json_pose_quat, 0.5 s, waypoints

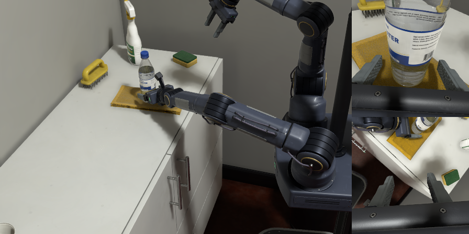R 439 -266 358, 46 -8 -89, 56 -75 36, 56. L 706 -266 54, 61 -70 -37, -75 -66 0, 94. Camera 271 1409 1192, 16 -79 -60, -99 -16 -5
{"right": {"position": [0.439, -0.266, 0.358], "rotation": [0.119, 0.911, 0.336, 0.207], "gripper": 0.056}, "left": {"position": [0.706, -0.266, 0.054], "rotation": [0.232, 0.753, -0.343, 0.511], "gripper": 0.094}}

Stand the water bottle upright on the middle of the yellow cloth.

{"right": {"position": [0.439, -0.265, 0.358]}, "left": {"position": [0.661, -0.212, 0.096], "rotation": [0.231, 0.754, -0.343, 0.510]}}
